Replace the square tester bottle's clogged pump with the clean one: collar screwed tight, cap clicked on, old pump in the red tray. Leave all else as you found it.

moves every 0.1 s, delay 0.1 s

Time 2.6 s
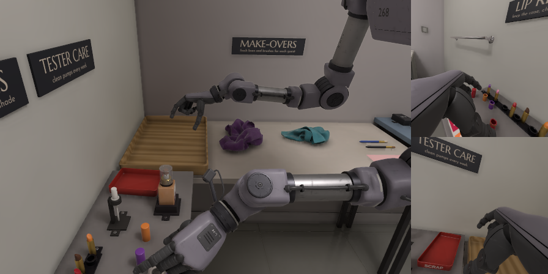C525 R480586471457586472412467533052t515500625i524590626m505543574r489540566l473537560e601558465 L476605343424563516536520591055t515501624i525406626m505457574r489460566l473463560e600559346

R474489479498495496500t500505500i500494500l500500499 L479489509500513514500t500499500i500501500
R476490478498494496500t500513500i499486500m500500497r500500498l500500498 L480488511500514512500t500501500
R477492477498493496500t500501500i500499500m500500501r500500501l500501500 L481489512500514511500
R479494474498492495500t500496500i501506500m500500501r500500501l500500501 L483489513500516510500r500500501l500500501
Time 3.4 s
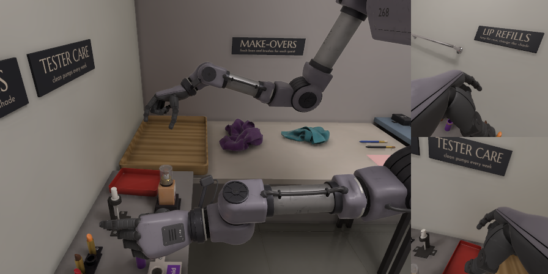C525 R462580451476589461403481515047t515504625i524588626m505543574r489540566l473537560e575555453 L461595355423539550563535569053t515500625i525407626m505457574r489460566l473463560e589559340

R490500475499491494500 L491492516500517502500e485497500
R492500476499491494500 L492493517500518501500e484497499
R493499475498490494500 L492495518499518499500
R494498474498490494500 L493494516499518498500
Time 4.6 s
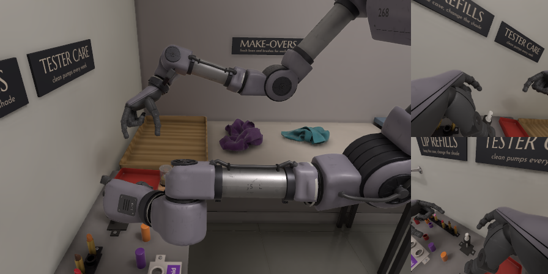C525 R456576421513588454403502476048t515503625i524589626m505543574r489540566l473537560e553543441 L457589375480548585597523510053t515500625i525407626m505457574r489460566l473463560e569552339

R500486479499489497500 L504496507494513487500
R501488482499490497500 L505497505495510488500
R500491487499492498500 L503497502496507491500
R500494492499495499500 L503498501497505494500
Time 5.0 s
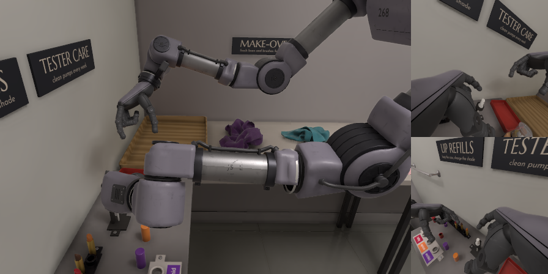C525 R456570411526586455409506459048t515503625i524589626m505543574r489540566l473537560e545536437 L460587378506556583599504490053t515500625i525407626m505457574r489460566l473463560e561548340

R500497496
R500499499
hold
hold
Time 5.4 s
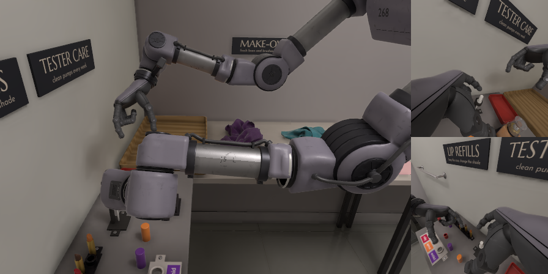C525 R456569410527585455410506457048t515503625i524589626m505543574r489540566l473537560e544536437 L461587378511557581599500487053t515500625i525407626m505457574r489460566l473463560e560547340

B498497500
B493487500
B485473500
B479462500
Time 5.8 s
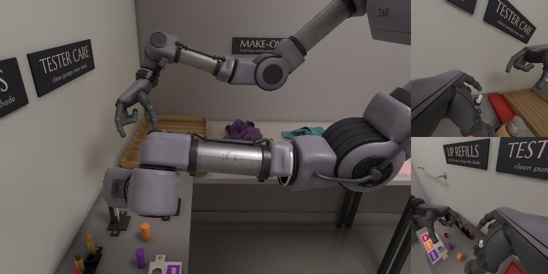C525 R458569412527585455410506457048t515503625i524589626m505543574r489540566l473537560e545536439 L462587381511558581599500487053t515500625i525407626m505457574r489460566l473463560e561547341

B477460500
B482467500
B490482500
hold
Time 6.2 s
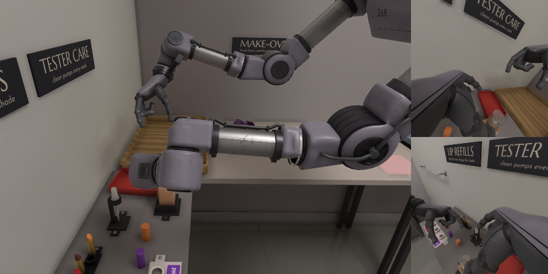C525 R467570429527585455410506457048t515503625i524589626m505543574r489540566l473537560e555536456 L471588398511557581599500487053t515500625i525407626m505457574r489460566l473463560e570547358

hold
hold
hold
hold
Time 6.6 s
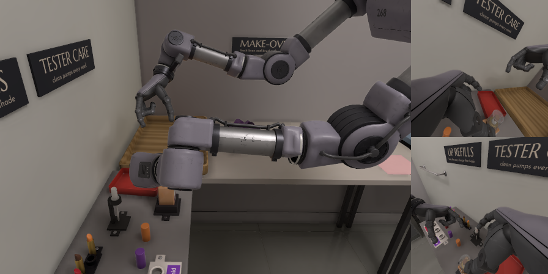C525 R466569428527585455410506457048t515503625i524589626m505543574r489540566l473537560e554536455 L471587396511557581599500487053t515500625i525407626m505457574r489460566l473463560e570547358

hold
R500501500 L500501500
R500506500e500506500 L500506500e500506500
R500515500e500515500 L500515500e500515500
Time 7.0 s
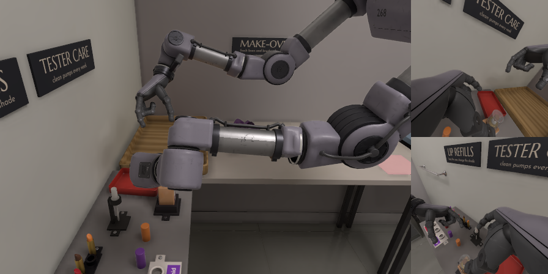C525 R466570428527585455410506457048t515503625i524589626m505543574r489540566l473537560e554536455 L471588396511557581599500487053t515500625i525407626m505457574r489460566l473463560e570548357

R501523500e500522500 L501523500e500521500
R500526500e500523500 L500526500e499522499
R500527500e500523500 L500527500e499522499
R500523500e500522500 L499523500e500522500
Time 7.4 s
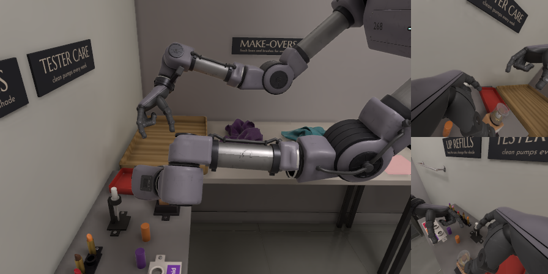C525 R466580428527585455410506457048t515503625i524589626m505543574r489540566l473537560e554543455 L471597396511557581599500487053t515500625i525407626m505457574r489460566l473463560e570554357

R500518500e500521500 L500518500e501522500
R500512500e499518500 L500512500e501520501
hold
hold
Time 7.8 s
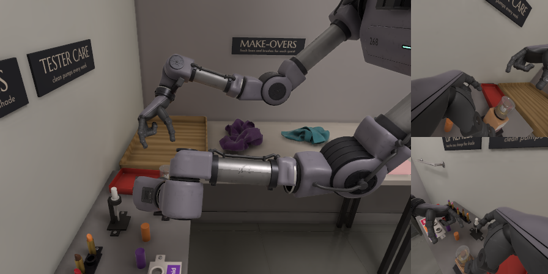C525 R466586428527585455410506457048t515503625i524589626m505543574r489540566l473537560e554552455 L471604396511557581599500487053t515500625i525407626m505457574r489460566l473463560e570564358

hold
R500501500
hold
R501503499t500502500i500497500 L500502501t500497500i500503500
R502508497t500503500i500496500 L500506505t500496500i500504500
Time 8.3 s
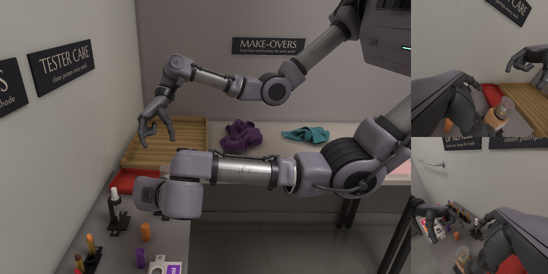C525 R466586428527585455410506457048t515503625i524588626m505543574r489540566l473537560e555552455 L471604396511557581599500487053t515500625i525408626m505457574r489460566l473463560e570564358

R506517493t500503500i500495500 L500513511t500496500i500504500
R509527488t500503500i500495500 L500521518t500496500i500504500
R511535485t500503500i500495500 L501527525t500496500i500504500
R510537485t500503500i500495500 L501531529t500496500i500504500
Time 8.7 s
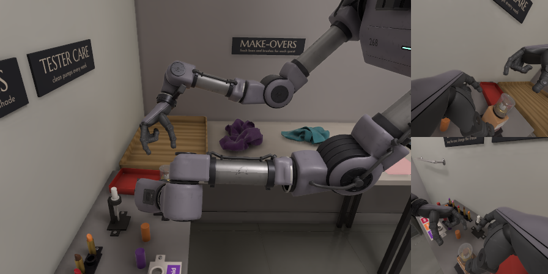C525 R468592425527585455410506457042t515506625i524583626m505543574r489540566l473537560e557554453 L471609401511557581599500487046t515495625i524412626m505457574r489460566l473463560e568562360

R507530490i500495500 L501529529t500497500i500504500
R504521494t500502500i500495500 L501524527t500497500i500504500
R502512497t500502500i500495500 L502517522i500505500
Rt500503500i500495500 L502512516t500498500i500505500
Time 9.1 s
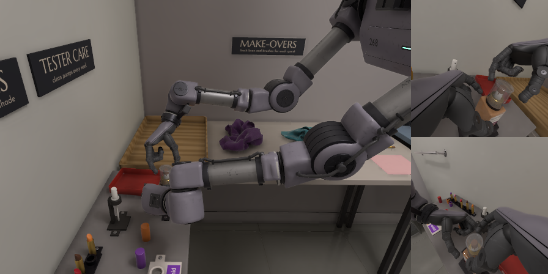C525 R472606420528585455410506457035t515510625i523576626m505543574r489540566l473537560e560556450 L472621414511557581599500487038t515491625i524418626m505457574r489460566l473463560e561556365

Rt500504500i500495500 L501507509t500498500i500505500
Rt500504500i500495500 Lt500497500i500505500
Rt500505500i500494500 Lt500497500i500505500
Rt500505500i500499500 Lt500497500i500501500
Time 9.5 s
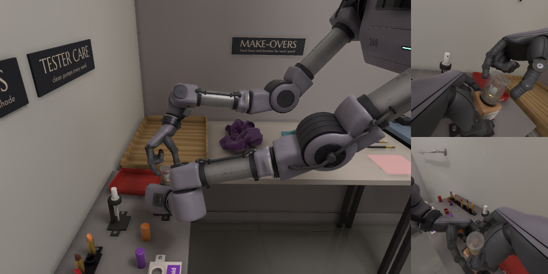C525 R472606420527585455410506457028t515514625i523570626m505543574r489540566l473537560e560556450 L472624417511557581599500487033t515488625i523424626m505457574r489460566l473463560e559554366

Rt500505500 Lt499496500
Rt500505500 Lt499496500i500499500
Rt500505500 Lt500495500i499507499r500500499
Rt500505500 Lt501482497i498522495m500500498r500500497l500500498
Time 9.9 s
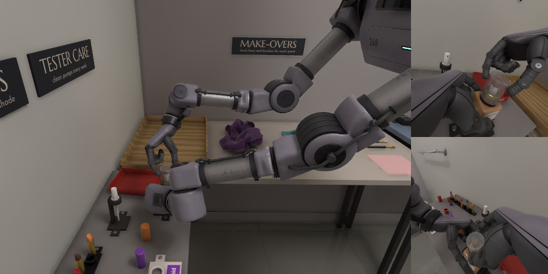C525 R472606420527585455410506457022t515520625i523571626m505543574r489540566l473537560e560556450 L472624417511557581599500487030t515485625i523424626m505457574r489460566l473463560e559554366

Rt500507499i499491498 Lt502469492i497533489m500500497
Rt501520495i498478493m500500497r500500497l500500498 Lt503464489i497536486m500500497r500500497l500500497
Rt502533489i497467486 Lt504463489i497537485m500500497r500500497
R500500500t503536486i497465484m500500497r500500497l500500497 Lm500500497r500500497l500500498
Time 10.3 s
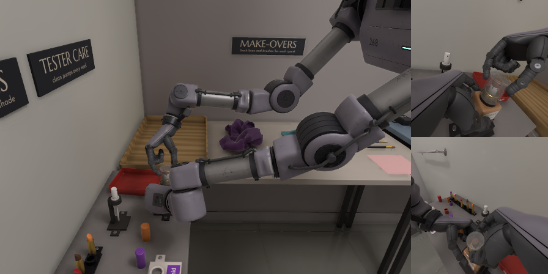C525 R472606420527585455410506457019t515523624i522569625m505544572r489540564l473537558e560556450 L472624417511557581599500487026t515483624i523426626m505457570r489460562l473463557e559554366

Rt504536486i497464483m500500497r500500497 Li497538485m500500497r500500497l500500498
R500499500m500500497r500500497l500500498 Lm500500497r500499497l500500498
R499498500500500500500m500500497r500500497l500500498 L500501500
R499496500m500500497r500501497l500500498 Lm500500497r500499498l500499498
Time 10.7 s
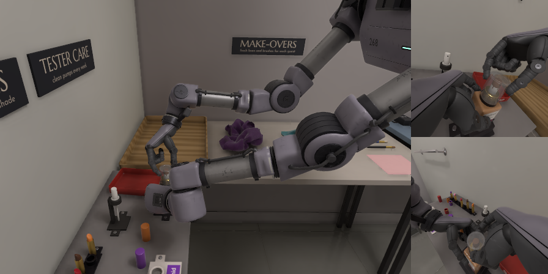C525 R472606420527585455410507457018t513523624i522569625m505544568r489540560l473537556e560557450 L472624417511557581599499487026t515483624i523426626m505457567r488459558l473463555e559554366

R499494500
R499493500t507535486m500500497r500501498l500501498 L501502500t504463488i497537485m500499497r500499498l500499498
R498492500 L501503500
R498492501t509535487m500501498r500501498l500501498
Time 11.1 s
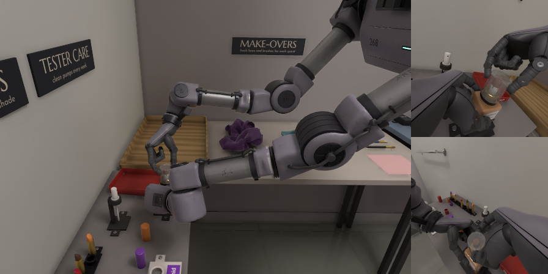C525 R471604420527585455410506457018t511523624i522568625m505544565r488541558l473538553e560556450 L472624417511557581599500487027t515483624i523427626m505456563r488458556l473461552e558553366

R501495501 Lm500499499r500499499l500499499
R501495500 L501503500
R501496500t509536486m500501499r500501499l500501499
R500498500
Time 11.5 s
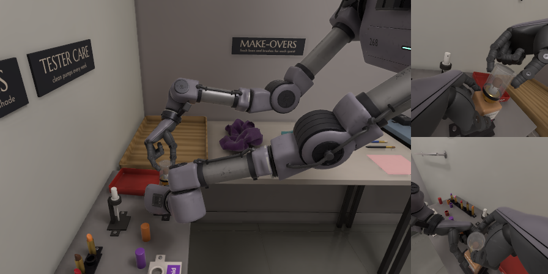C525 R472602420527585455410506457019t512523624i522568625m505545563r488542556l473539552e560557450 L472624417511557581599500487027t515483624i523427626m505455562r488457555l472460551e557553366

L502503500
hold
hold
L500500500500500500500
hold
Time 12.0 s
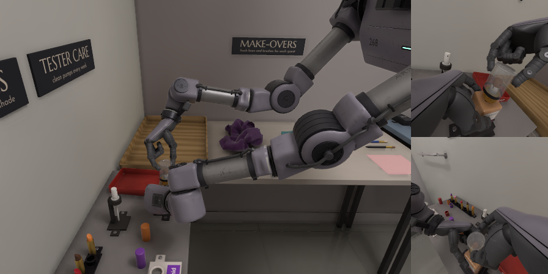C525 R472602420527585455410506457019t513523624i522568625m505545563r488543555l472540551e560557450 L472624417511557581599500487027t515483624i523427626m505455562r488457555l472460551e558553366

hold
Rt509536486i497464483l500501499
L500500500500500500500
hold
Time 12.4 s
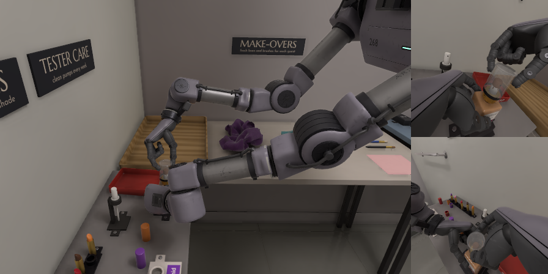C525 R472602420527585455410506457019t513523624i522568625m505545563r488543555l472540551e560557450 L472624417511557581599499487027t515483624i523427626m505455562r488457555l472460551e558553366

hold
hold
R500493500t507533488i497467486 L501502500500501501500t503473494i498526492
R500485501t507529491i497471489 L501503499500501502500t501492499i500508499
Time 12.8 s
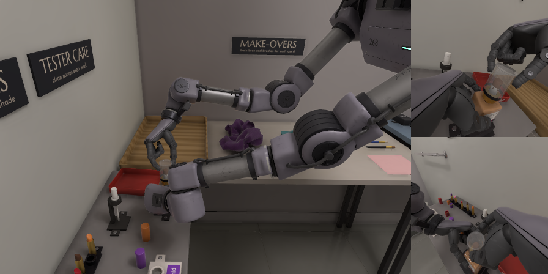C525 R472602420527585455410506457019t515523624i522568625m505545563r488543555l472541550e560557450 L472624417511557582599499487027t515483624i523427626m505455562r488457555l472460551e558553366

R501475506t507525493i498475491 Lt500501500i500499500
R504471514500499500500t506522494i498477492 L502502499499501502500
R507480531500498499500t504520495i498479493 Lt499500500
R510495545500497499500t503519495i498480494 L501500498i500500499
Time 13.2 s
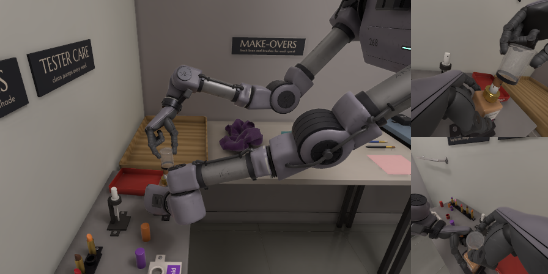C525 R473591426528585456410506456020t518522624i522569626m505545563r488543555l472541550e561558453 L472624416511558581599502486032t516486624i523424626m505455562r488457555l472460551e557552365

R512512552500497499500t502518496i498481495 L500498495t499503500i500498500
R512523548500497500500i498482495 L499493489500499499500t499505499i501494500m500501504r500501503l500501503
R509537536t501517496 L498482478500499498500t500507500i501490500m500501506r500503506l500501504
R505547523499499500500i498483495 L497471470500499499500t500507500i501490500m500500506r500503507l500502505
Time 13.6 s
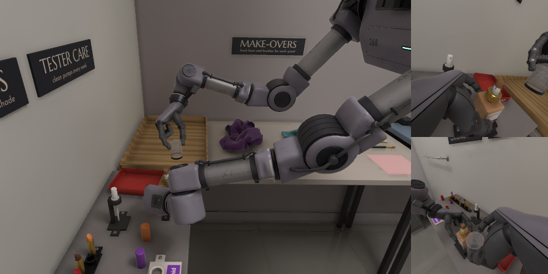C525 R478600445530585457412507453021t517521624i522569626m505545563r488543555l472541550e564560468 L471621412511557581599500486039t515491624i524418626m505456566r488459559l473461554e562557364

R502553509t502517496 L496465467t500508500i501491500m500500506r500501506l500501505
R501555504 L496462470t500507500i501493500m500501505r500500504
R500550500 L497470478m500501504r500500503l500500502
R499541500t502516497i498484495 L499481487
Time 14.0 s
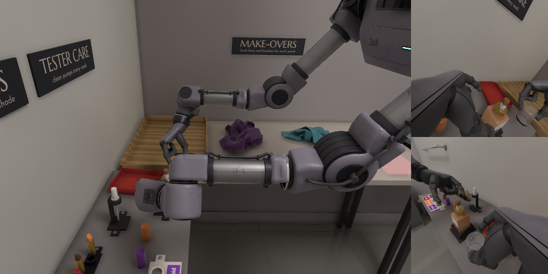C525 R479621448530584456412507452021t517521624i522569626m505545563r488543555l472541550e561558469 L470607400510558581599500487053t515500624i525407626m505457573r489460565l473462559e568562360

R499528500 L499491495
R499516500 Lm500500501
R500508500 L500500500
hold
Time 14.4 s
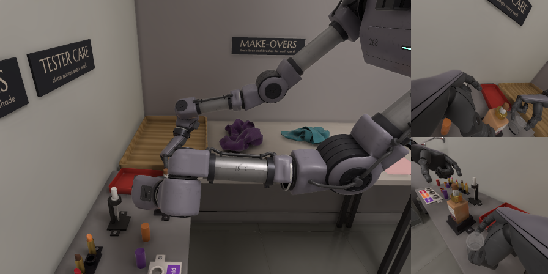C525 R478630448530585456412506452021t516521625i522568626m505545563r488543555l472541550e556553469 L470605399510558581599500487053t515500624i525407626m505457574r489460566l473462559e569563359

R500500500501500500500
R500500500
hold
Rt502512498i499489497
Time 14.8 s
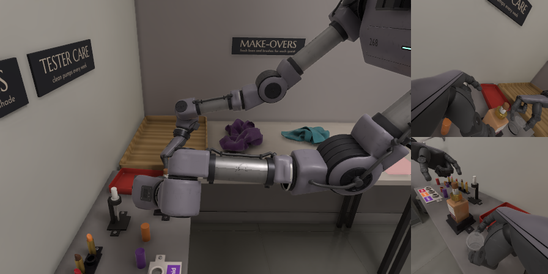C525 R478630448530585457412507452021t516521625i522568626m505545563r488543555l472541550e556554469 L470605399511558581599500487053t515500624i525407626m505457574r489460566l473462559e569563359

Rt501504499i500496499
R500499500500501500500t500499500i500501500
R500499500500501499500
R501500500500501499500
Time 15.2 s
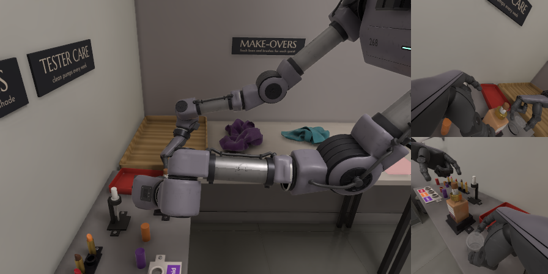C525 R478630448530585457412507453024t516519625i523570626m505545563r488543555l472541550e556554469 L470605399511558581599500487053t515500624i525407626m505457574r489460566l473462559e568563359

R500499500t500499500i500501500
R500499500501501500500t500497500i500503500
R499495501500500500500t500494500i501508500m500499503r500499503l500499503
R498489502500498501500t500493500i501509500m500498507r500499505l500499504
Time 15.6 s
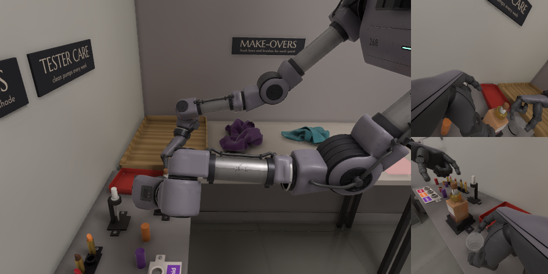C525 R478629448530585457412508454029t516516625i523574626m505545564r488543556l472540551e557555468 L470605399511558581599500487053t515500624i525407626m505457574r489460566l473462559e569563359

R498477506t499496500m500498507r500499506l500499504
R499468509501500501500t499499500m500500506r500499506l500499505
R504464516505504503500m500500504r500499505
R508464523510507505500m500500503l500499504
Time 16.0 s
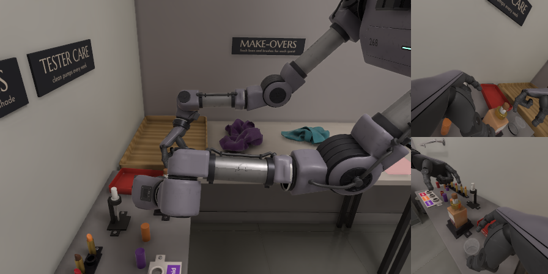C525 R478617452527587459411506455035t515512625i523580626m505544572r489541564l473539557e564560471 L470604399511557581599500487053t515500624i525407626m505457574r489460566l473462559e568563359

R513470527513508506500m500500502r500499502l500499502
R514476527513508506500
R514479527513509506500
R514479528514509506500
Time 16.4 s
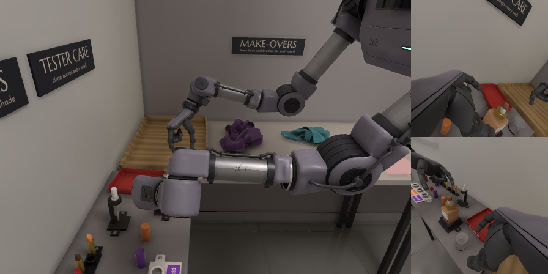C525 R482607462517594472406506465034t515512625i523580626m505543574r489540566l473538559e574566472 L470605399511557581599500487053t515500624i525407626m505457574r489460566l473462559e568563359

R514480527514509506500
R514480527514509507500
R513482524513508506500
R511484521511507505500
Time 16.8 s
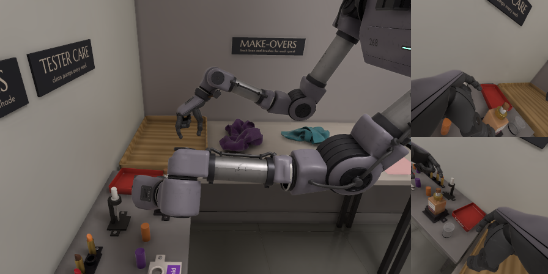C525 R489598475504600492402502480034t515512625i523580626m505543574r489540566l473538559e587572474 L470605399511557581599500487053t515500624i525407626m505457574r489460566l473462559e568563359

R507489515508505503500
R504493510505503502500
R502497505
hold
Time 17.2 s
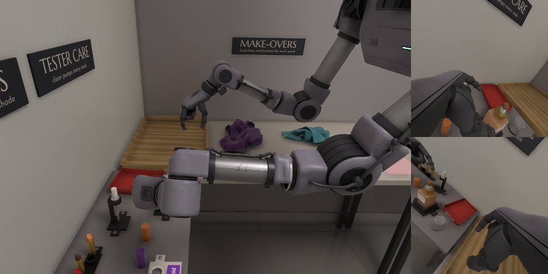C525 R491595480500600500401500485034t515512625i523580626m505543574r489540566l473538559e590573474 L470605399511558581599500487053t515500624i525407626m505457574r489460566l473462559e568563359

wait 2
R500500499
Rt500498500i500504500m500500504
Rt500490501i501512501m500505523
Rt500482500i502517501m500528544
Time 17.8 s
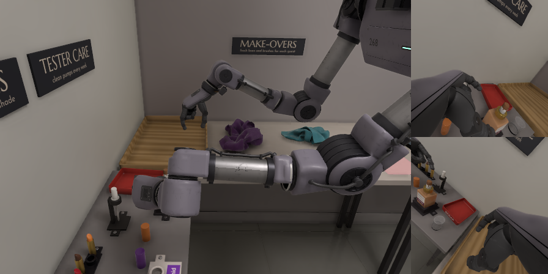C525 R491595480500600500401500485037t515511625i524583626m505543578r489540566l473538559e590573474 L470605399511558581599500487053t515500624i525407626m505457574r489460566l473462559e569563359

Rt500480498i502520498m500552542
Rt500486497m500554524
Rm500532505
Rm500515500
